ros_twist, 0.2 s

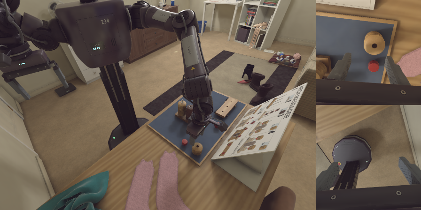R 368 -250 396, 0 0 -100, 0 -100 0, 110. L 616 219 94, -1 0 -100, 35 -94 0, 62. Base. Camera 901 -57 662, -68 26 -68, 43 90 -9

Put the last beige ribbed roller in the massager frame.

right_twist: {linear: {x: 0.001, y: -0.004, z: -0.001}, angular: {x: 0.00, y: 0.00, z: 0.00}}
right_gripper: {position: 0.110}
left_twist: {linear: {x: 0.071, y: -0.025, z: -0.057}, angular: {x: 0.00, y: 0.00, z: 0.00}}
left_gripper: {position: 0.062}
cmd_vel: {linear: {x: 0.000, y: 0.000}, angular: {z: 0.00}}
